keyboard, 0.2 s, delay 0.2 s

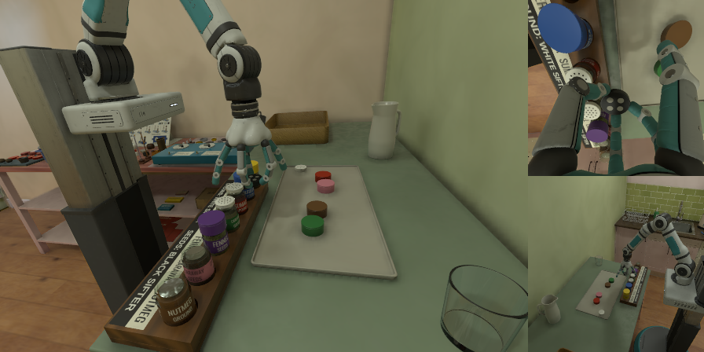R -47 235 539, 0 100 0, 30 0 -95, 41, tips 0 -27 146, 90 -29 145, 16 23 146, -18 24 146, -89 -29 145. Base. Camera 390, -4 40 92, 100 9 0

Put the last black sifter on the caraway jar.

> a25 r1 s42 q3 x15
